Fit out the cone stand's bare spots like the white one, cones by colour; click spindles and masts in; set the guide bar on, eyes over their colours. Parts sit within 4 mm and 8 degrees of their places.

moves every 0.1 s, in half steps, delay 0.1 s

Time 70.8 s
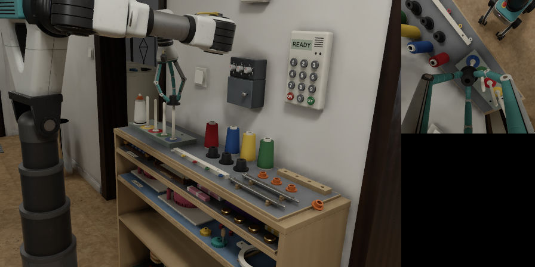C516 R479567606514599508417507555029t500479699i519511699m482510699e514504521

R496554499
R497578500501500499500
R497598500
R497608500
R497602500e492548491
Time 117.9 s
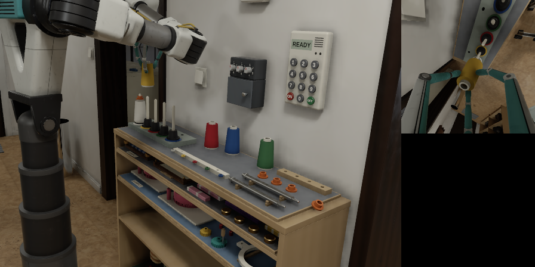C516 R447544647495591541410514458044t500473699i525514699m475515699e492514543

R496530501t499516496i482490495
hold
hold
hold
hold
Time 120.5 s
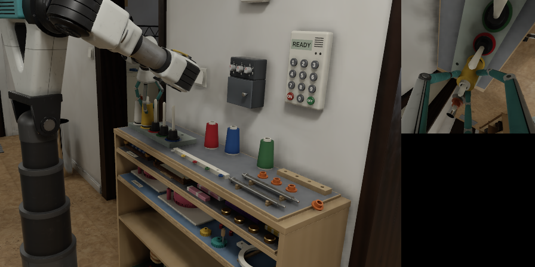C516 R447586649495591540410514458044t500473699i525515699m474515699e488533537

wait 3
R496500499
hold
hold
R497500500t499508498i491495498m511492497
R497502500t500501500i500500501m500500501
R497500500t500499500i501500500m499500500
R497498500t500498500i501501500m499501500
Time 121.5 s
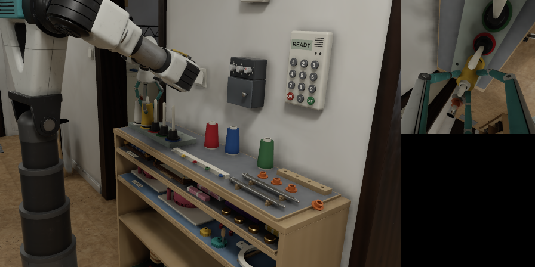C516 R447586649495591540410514458046t500473699i525515699m473515699e488533537

R499490496t500498500i502501500m499501500
R500478492t500498500i502501500m498501500
R500456480t500491500i507504500m493504500
R505434468500502500500t500485500i512507500m489506500
R512414452500508500500t500486500
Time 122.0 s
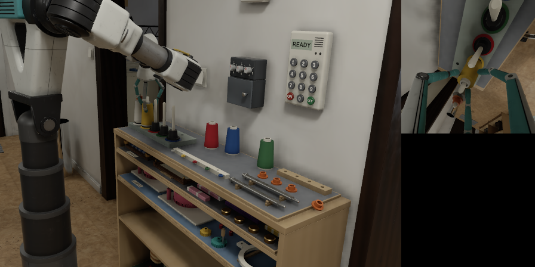C516 R447581646495591540410514458064t500462699i533519699m466520700e491532536

R525404440497518503500
R538414433496530504500
R549434430493538507500
R558464433491544506500
R566486436490546507500
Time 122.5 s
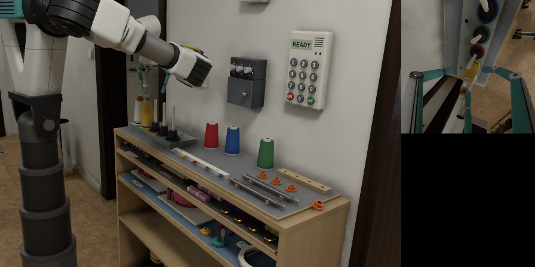C516 R456566633500592538403510477078t500454699i539523699m461522700e499528530

R572500436491548506500
R572506436493548507500
R570504432493548507500
R569502430493548507500
R566498427490548507500e538490447
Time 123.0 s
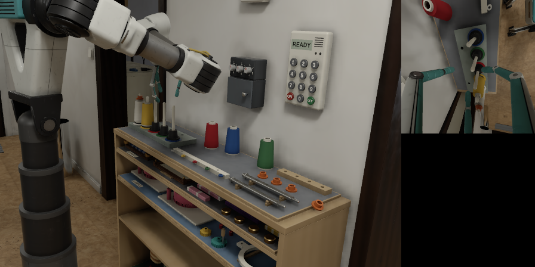C516 R472567619507594532401504510078t500454699i539523699m461522700e505531520

R563494427490546507500e550464446
R563492427491548506500e556450443
R562492426493548507500e555446439
R566494430493548507500e549450438
R573498437491546508500e536464445
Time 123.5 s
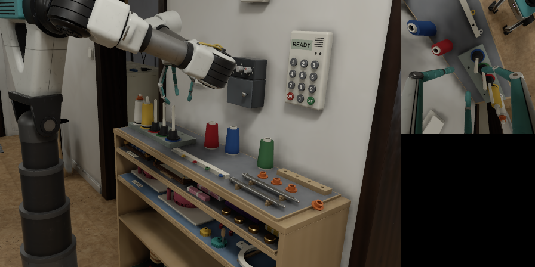C516 R486566604512596524409501542078t500454699i539523699m461522700e515523508

R580506453491546508500e525482454
R587516469491548508500
R589524489493548507500
R588532504493546507500
R585538515493540504500
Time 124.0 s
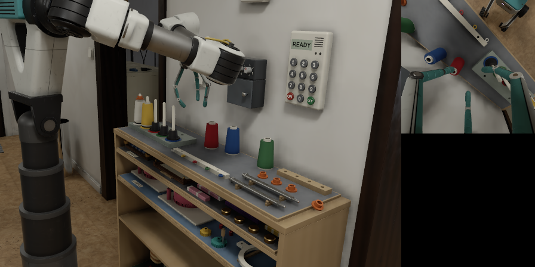C516 R504570597513598514428499570078t500454699i539523699m461522700e518521502

R579542521494532503500
R562546518496522501500
R542546512
R521540505
R507530502
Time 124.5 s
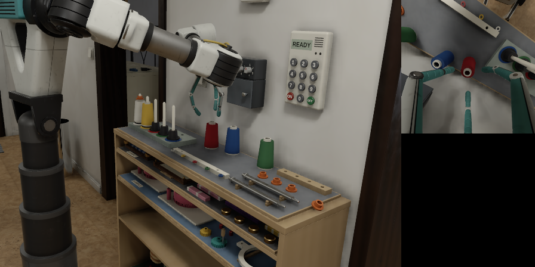C516 R516579600512599509440500580078t500454699i539523699m461522700e516523504

R500516500
hold
R497500500
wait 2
R497506500t500505500i496497500m505498500
R499516501
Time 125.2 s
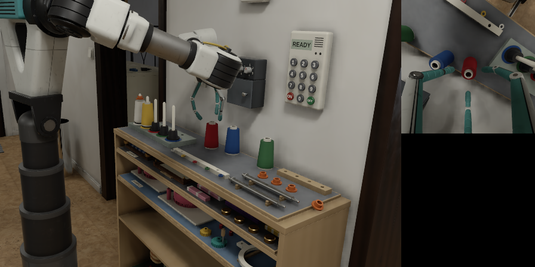C516 R517581600513599509440500580078t500454699i539523699m461522700e516525503

R500532500t500505500i496497500m505498500
R500546500t500505500i496498500m504497500
R499550499t500505500i496498500m504497500
R497548500t500504500i496498500m504497500
R497536500t500504500i496497500m505497500
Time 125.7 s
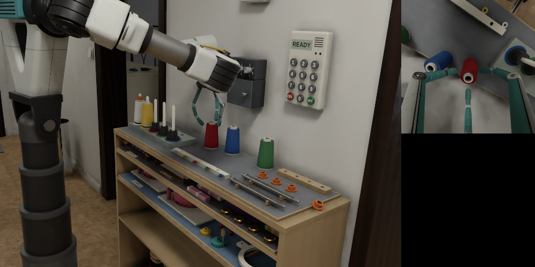C516 R517589600513599509440500580061t500463699i533519700m468518700e515528503

R497524500t500504500i496497500m505497500
Rt500504500i496497500m505497500
R497504500t500504500i495498500m505497500
Rt500504500i495498500m505497500
Rt500504500i495498500m505497500
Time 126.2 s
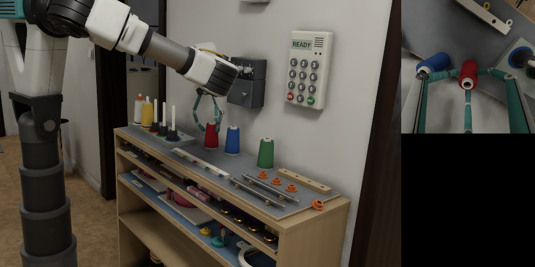C516 R517594600513599509440500580048t500469699i527515700m475514700e514530502

Rt500504501i500501500m500500499
Rt500504499i494497498m507497498
Rt500510497i486492496m515492495
Rt500515495i478486493m523487493
R497492500i477487493m523487493
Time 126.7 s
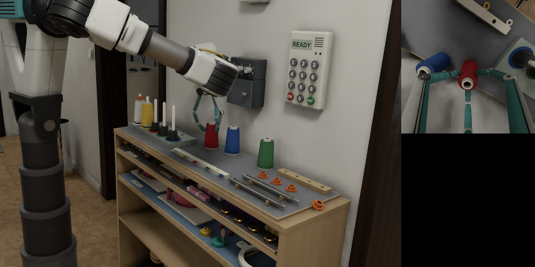C516 R517594600513599509440500580044t500472699i525515699m476513699e514530502

R497484500m523488493
R497466500
R496444501m522489493
R489420505501502501500
R479396510500504500500
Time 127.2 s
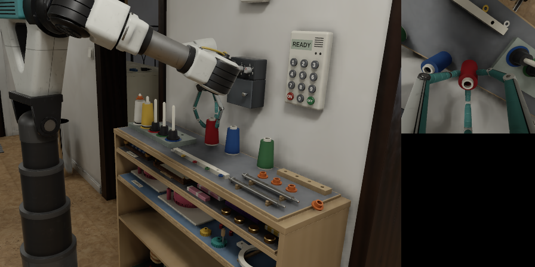C516 R517588600513599509440500580043t500473699i525514699m477513699e515528503

R463388519500508500500e505454534
R443390530500512500500e498450552
R422408543500516500500e493436565
R403430555499518501500e488424573
R393442565499518501500e478426583
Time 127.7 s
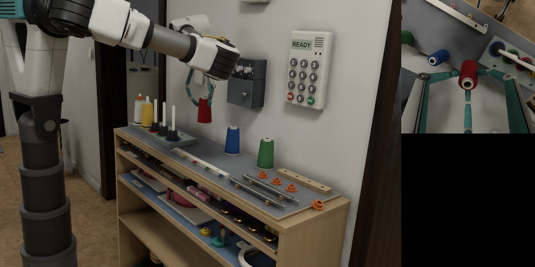C516 R508568606513599509446500584043t500473699i525514699m477513699e515519510

R390444571499518501500e469420589
R392436572500518500500e462412590
R397424569500520500500e455404588
R399418565500520500500e448416581
R394422564501518501500e441414580
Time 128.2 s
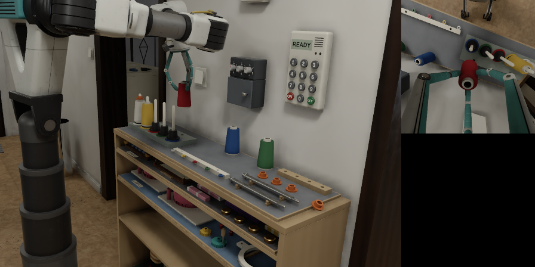C516 R484554621514599506459500591042t500473699i525514699m477513699e506498532

R390432559501518501500e432428580
R389442555501518501500e430440571
R393458548500516500500e430444563
R406476541m523490493
R427500532500506500500
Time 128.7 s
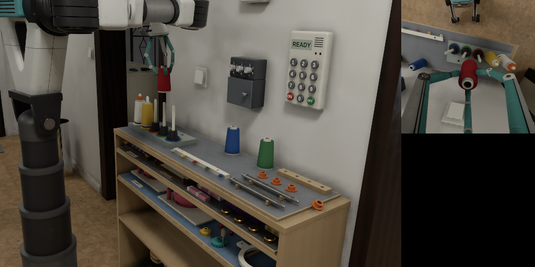C516 R463543632514599504470500595042t500473699i525514699m477513699e492485547

R452524519
R474534511501502501500e486510514
R487534504
R493522501
R496510499
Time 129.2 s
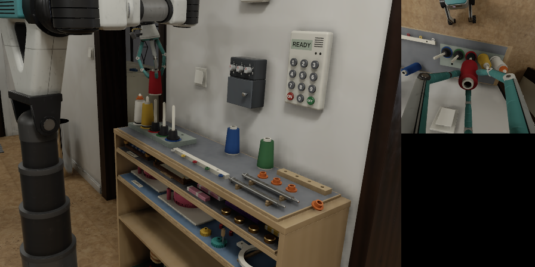C516 R457549635514599504471500596042t500473699i525514699m477514699e488486550

hold
Ri477489493m522488493
hold
hold
R499504501
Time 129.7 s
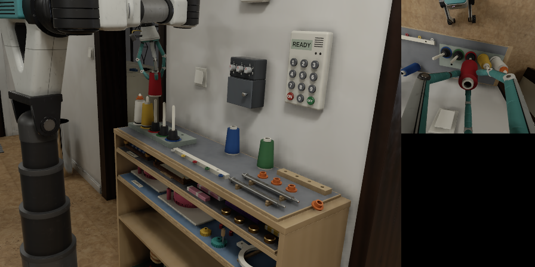C516 R457550635513599504471500596042t500473699i525515699m477513699e489486549

R501512501
R501520501
R500524500
R497528500
R496534499
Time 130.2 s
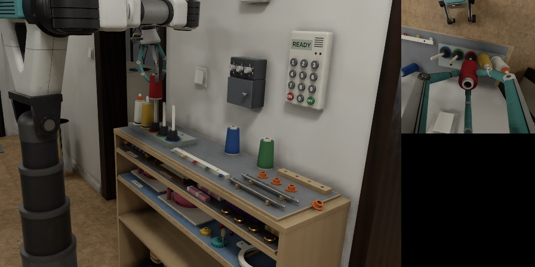C516 R458554635513599504471500596042t500473699i525515699m477513699e489489549

R496554499
R496576499
R497594500
R497602500
R497598500e494548500
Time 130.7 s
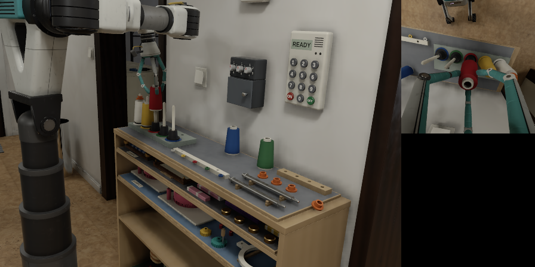C516 R458569635513599504471500596042t500473699i525515699m477513699e489498549

R496588499
R496570499i477487492m523490493
R496556499
R497538500
R497526500
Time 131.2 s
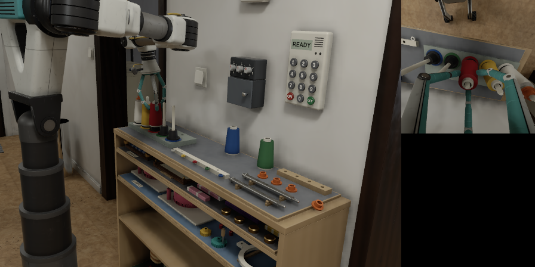C516 R457584635513599504471500596042t500473699i525515699m477514699e487505549

R497512500
hold
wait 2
R499500499t500507498i488494497m511494497
Rt500499500i500500501m500500501
Ri501500500m499501500
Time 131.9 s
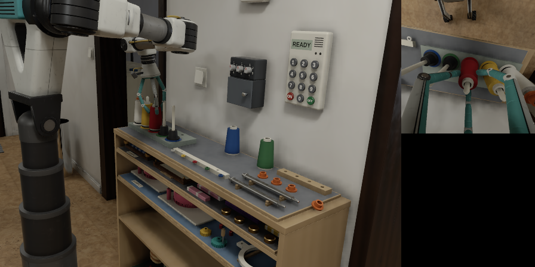C516 R458586635513599505471499596044t500472699i526515700m476514700e487506549

R497496500t500499500i501501500m499501500
R497488500t500498500i501501499m499501499
R497474500t500497500i502501500m498501500
R497450497t500491500i507504500m492505500
R499424496t500486501i511506500m487507500
R504396490t500488501i510506500m488507500e517444495
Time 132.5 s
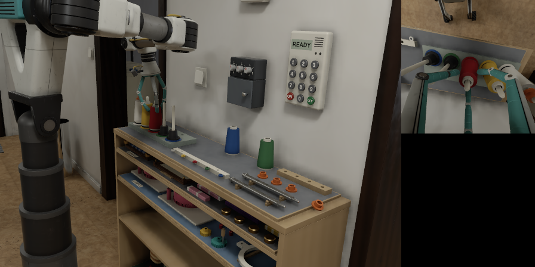C516 R458582635513599505471500596058t500464699i531518700m470518700e488503549

R507378482500498500500e526432486
R520374466500496500500t500498500
R529384449500492500500t500499500m499500500
R543414427499490499500
R554448412499488499500
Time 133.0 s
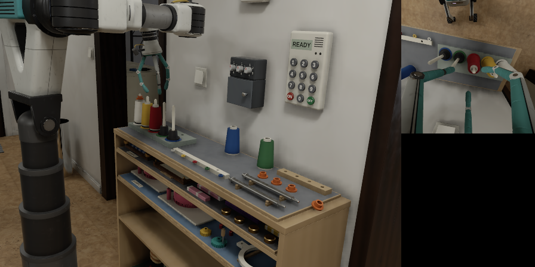C516 R461561630513599505469499595078t500455700i539523700m461523700e494492545

R564482396497486500500
R572508388497484500500
R577522384496482499500e582512387
R578526382497482497500
R579526384497482497500
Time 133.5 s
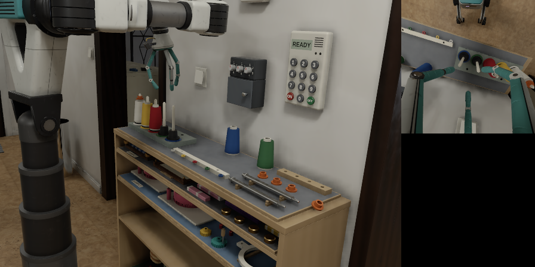C516 R476557608513599506458500591078t500455700i539523700m461523700e514492522

R581526385499484499500
R582526387497484500500
R584526385497484500500
R585524387497482500500e537508358
R585524387499482499500e527504359
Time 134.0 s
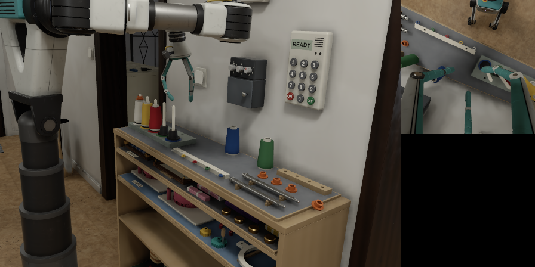C516 R494562584513599507448501585078t500455700i539523700m461523700e525495494

R585524387499482499500
R585526389497482497500
R588524389497482497500
R591524392499482499500
R593524395499484499500
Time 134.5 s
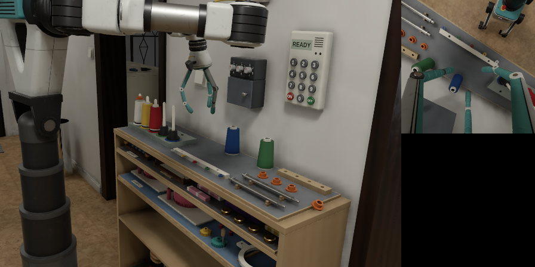C516 R512568562513599508437502578078t500455700i539523700m461523700e528496465

R596524398499484499500
R603522405497484497500e477492391
R610522415497482497500
R615518435499484499500
R614516459499484499500
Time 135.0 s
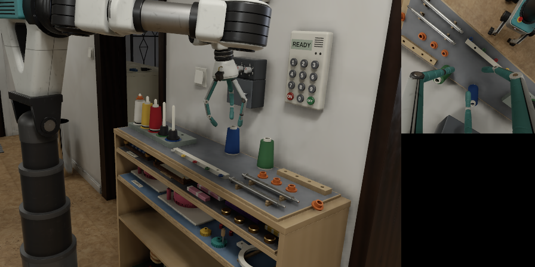C516 R534573542513599509428503569078t500455700i539523700m461523700e524495443

R610510496499486499500
R603506528500488497500
R590504549500492497500
R578506555500494497500
R557514545e512502552
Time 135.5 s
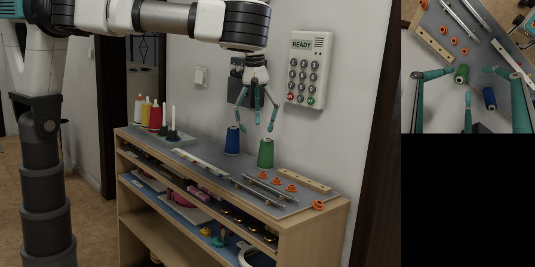C516 R556576544512599509422503563078t500455700i539523700m461523700e526497450

R538524530e508508540
R518526516e504506521
R506524506
R500514500
hold
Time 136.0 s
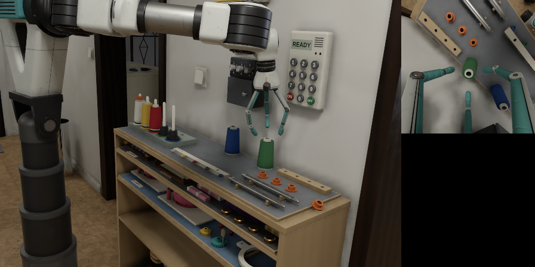C516 R563581549512599509422504562078t500455700i539523700m461523700e527498455

hold
R497498500
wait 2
R497504500t500505500i496497500m504497500
R497514500
R496532501t500505500i496497500m504498500
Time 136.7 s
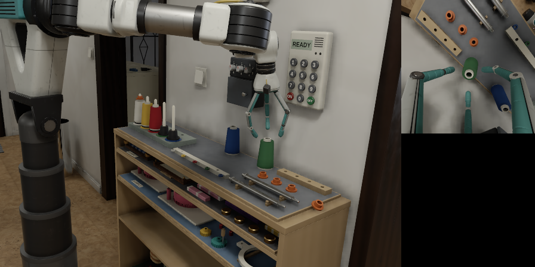C516 R563582549513599510422504562073t500457700i537522700m462521700e527498455

R497546503t500505500i496498500m505498500
R496552501t500505500i495498500m505498500
R497548500t500505500i495498500m504497500
R497534500t500505500i496497500m504497500
R497522500t500505500i496497500m504497500
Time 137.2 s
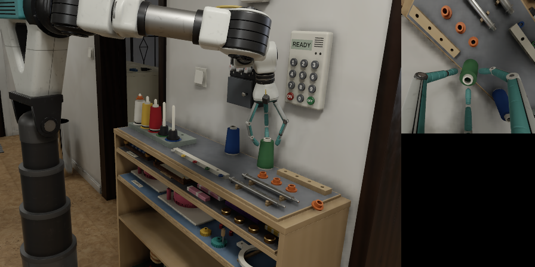C516 R563590550512599509422504562060t500464700i531518700m469518700e526501456

R497510500500500500500t500505500i496497500m505498500
Rt500506500i495497500m505498500
Rt500506500i495497500m505497500
Rt500506500i495497500m504497500
Rt500502499i498499499m502499499
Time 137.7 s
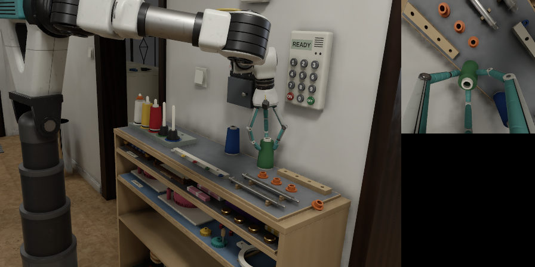C516 R563594550512599509422504562044t500473700i525514700m475515700e526502457

Rt500508498i490494497m510494497
Rt500514495i483490494m518490494
Rt500517495i478487493m522487493
hold
hold
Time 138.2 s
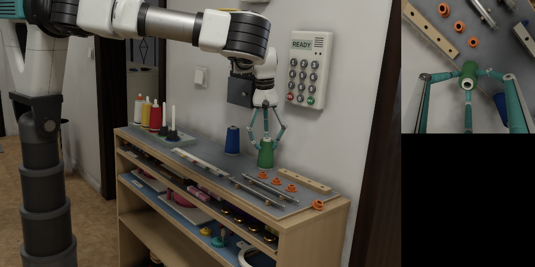C516 R563594550512599509422504562041t500475699i524514699m476515699e526502457

R497496500
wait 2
R497486500
R493476498
R483456491
R471440481
R452422465500498500500
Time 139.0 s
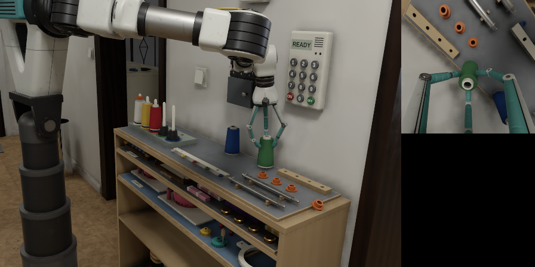C516 R562590549512599509422504562041t500475699i524514699m476515699e526501454

R434412455
R419406456499496501500
R407404470499494501500e489466455
R400412500499494501500
R393418531499494501500
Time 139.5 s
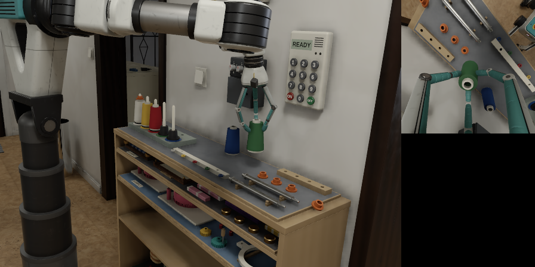C516 R548572541512599510420504560041t500475699i524514699m476514699e524494444

R392430561499494501500
R394440581499494501500
R398450593500494500500e519488591
R402456600500494500500e517484601
R404460605500494500500
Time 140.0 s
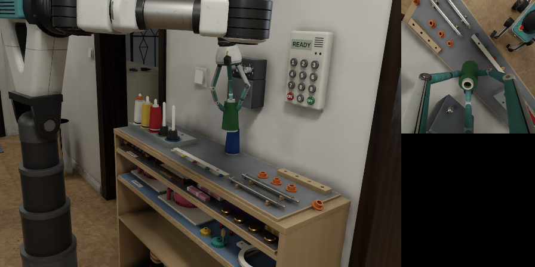C516 R527560555512599510418504557041t500475699i524514699m476514699e527491459

R405464606
R407464608500494500500
R405464609501494501500
R405466606501494501500e487480621
R404464608501494501500
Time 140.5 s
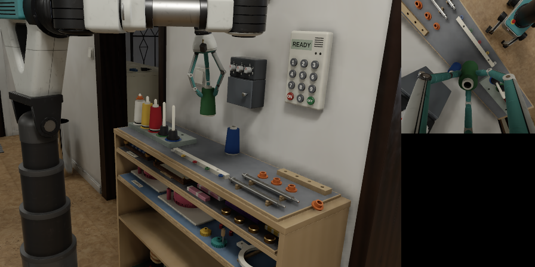C516 R510553574511599510416504554041t500475699i524514699m476514699e528489480

R404464605500494500500
R402464603500494500500
R402464603500494500500
R400466603501494501500
R400468600
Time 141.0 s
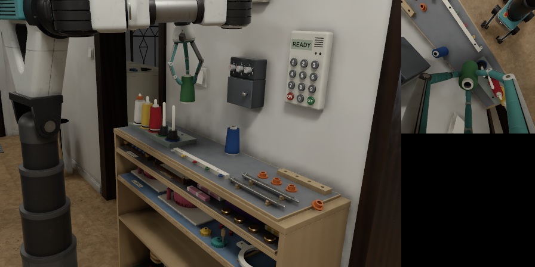C516 R489546598510599510414504550041t500475699i524514699m476514699e519484512

R401474596503496500500e441478605
R410484588501496499500e441482594
R423500575t500515496i479487493m522488493
R443520553
R463534533
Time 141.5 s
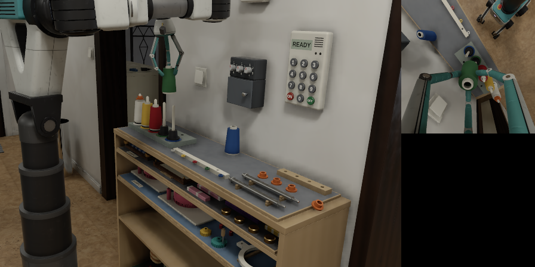C516 R470543617510599510412504548041t500475699i524514699m477515699e507481531

R481536515
R491530506
hold
hold
R497500500
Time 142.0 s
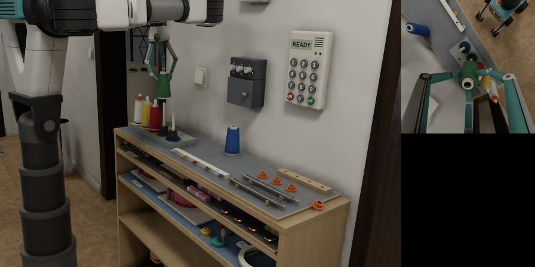C516 R467549620510599511412504548041t500475699i524514699m477515699e506485533

hold
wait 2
R500504500499500501500
R504512501499500504500i478488492m521486492
R504520501
R501526501
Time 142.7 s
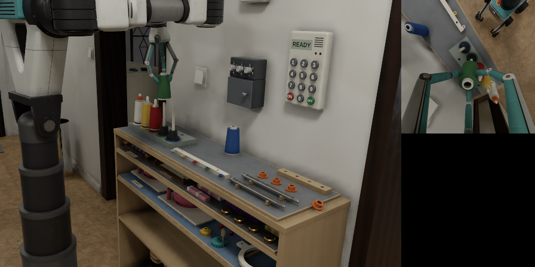C516 R468551620509599510412503548041t500475699i524514699m477514699e507486532

R497528500
R497534500
R497552500
R497574500
R497594500m522488493
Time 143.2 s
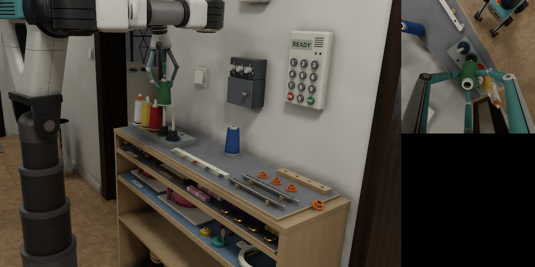C516 R468559620508599510412502548041t500475699i524514699m476514699e507491532

R496604499e497552500
R496598499
R496588499
R497572500
R497556500
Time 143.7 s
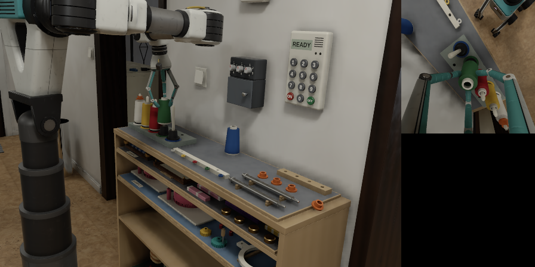C516 R468579620508599510412502548041t500475699i524514699m477514699e506501532

R497540500
R497524500
R496512499
R497504500
hold
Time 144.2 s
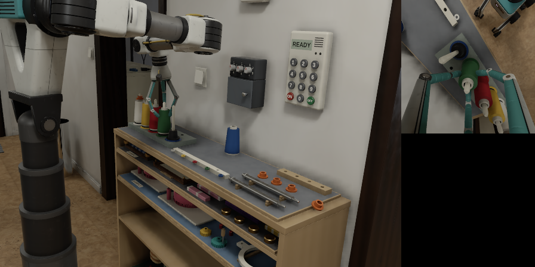C516 R468586620508599510412502548041t500475699i524514699m477514699e505505532

R497498500
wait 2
R497500500t500507498i489493497m511493497
Rt500501500i500500501m500500501
Rt500499500i501501500m499501500
R497496500t500499500i501501500m499501500
R497488500t500498500i501501499m499501499
R499476499t500497500i502501500m498501500
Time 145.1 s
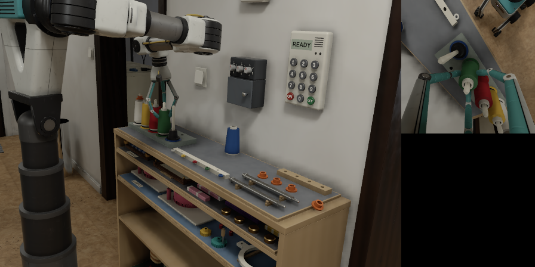C516 R468586620508599510412502548046t500473699i526515699m474516699e505505532

R499452499t500491500i507504500m493504500
R501428496t500490500m493503500
R507402493500500497500i506503500
R517388486501498496500m497501500e519436485
R533396476504498490500
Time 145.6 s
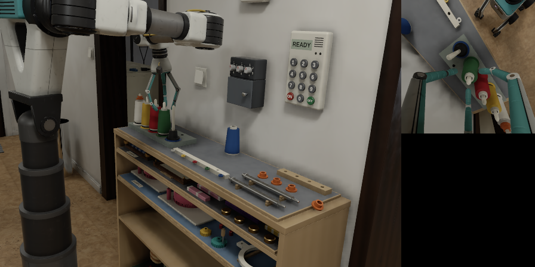C516 R469574620509599511412503548063t500462699i533519699m467519699e507497531

R547416465507498487500
R566454453509498483500
R581486443510496482500
R594516433510496479500
R600532425510496479500
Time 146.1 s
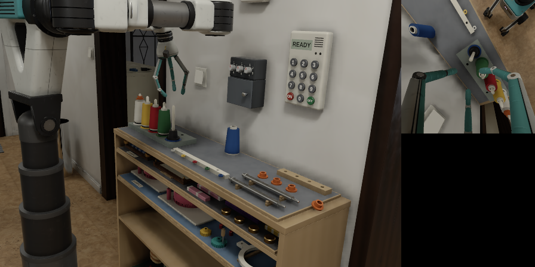C516 R482562612518597517412509546065t500462699i534520699m466520699e516492518

R597538416512496478500e550516388
R595540411512496478500
R592542408513496476500
R593542409512496478500
R595542411512496478500
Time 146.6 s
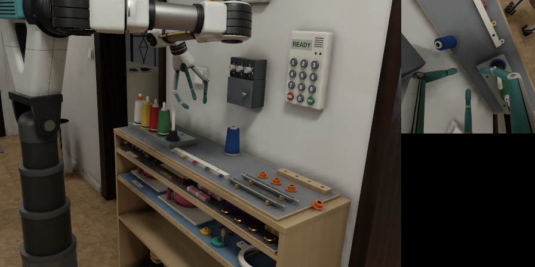C516 R502569597531592525412517545065t500462699i534520699m466520699e524495500

R595540416512496478500
R587540426509498480500
R580538439507498485500e504516407
R566536461506498489500
R548536481
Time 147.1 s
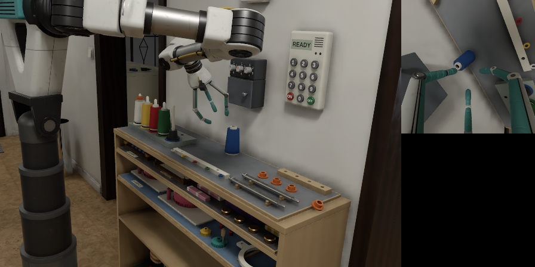C516 R524578581543584533414526545065t500462699i534520699m466520699e528501473

R531532495
R517524503
hold
R500504503
hold
